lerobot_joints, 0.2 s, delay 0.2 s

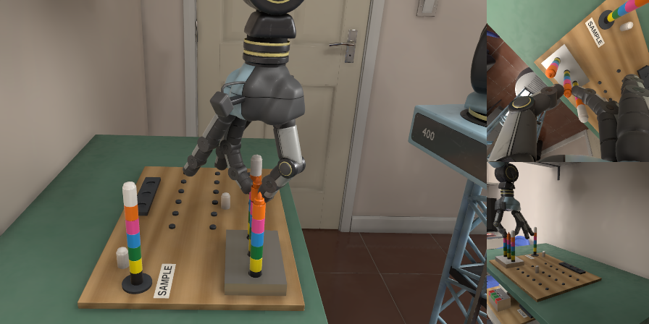R joints -30 18 -25 129 12 34 47, 538 63 160, 2 -1 -100, 64 -77 2, 12, tips 0 -19 175, 30 107 171, 0 16 177, -30 95 176. Torso joints 506. Camera 679 599 425, -20 -90 -39, -98 21 3
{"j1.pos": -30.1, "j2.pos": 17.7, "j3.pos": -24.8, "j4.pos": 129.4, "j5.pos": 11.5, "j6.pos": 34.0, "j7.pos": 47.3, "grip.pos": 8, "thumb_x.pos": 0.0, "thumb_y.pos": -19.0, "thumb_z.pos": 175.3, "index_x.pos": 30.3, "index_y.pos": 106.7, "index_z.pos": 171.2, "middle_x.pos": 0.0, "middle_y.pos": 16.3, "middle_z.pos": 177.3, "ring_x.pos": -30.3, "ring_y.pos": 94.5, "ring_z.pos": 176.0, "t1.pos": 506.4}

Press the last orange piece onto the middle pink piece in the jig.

{"j1.pos": -29.8, "j2.pos": 18.1, "j3.pos": -24.5, "j4.pos": 129.5, "j5.pos": 11.9, "j6.pos": 33.4, "j7.pos": 46.9, "grip.pos": 0, "thumb_x.pos": 0.0, "thumb_y.pos": -2.0, "thumb_z.pos": 168.3, "index_x.pos": 30.3, "index_y.pos": 108.4, "index_z.pos": 170.3, "middle_x.pos": 0.0, "middle_y.pos": -8.7, "middle_z.pos": 165.3, "ring_x.pos": -30.3, "ring_y.pos": 95.6, "ring_z.pos": 176.0, "t1.pos": 506.3}
